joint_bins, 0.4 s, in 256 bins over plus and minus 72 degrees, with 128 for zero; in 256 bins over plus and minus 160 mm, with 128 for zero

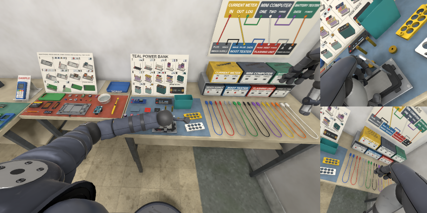R joints 113 53 -69 120 -93 102 -114, 445 -193 440, 0 0 -100, 100 0 0, 96, tips 15 -12 123, 21 106 124, 4 106 125, -13 107 122, -28 104 102. L joints 43 32 -64 104 15 -88 75, 541 145 21, -1 4 -100, -96 -28 0, 27, tips 17 -17 107, 16 -76 108, 6 -43 73, -10 -40 64, -22 -39 58. Torso joints 759. Base. Camera 126 28 620, 66 24 -71, 34 -94 0

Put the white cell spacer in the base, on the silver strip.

128 128 128 128 128 128 128 255 128 128 128 128 128 128 128 128 128 128 128 128 128 128 128 128 128 128 128 128 128 128 46 128 129 127 128 130 128 128 127 128 128 127 128 128 127 128 128 128 128 128
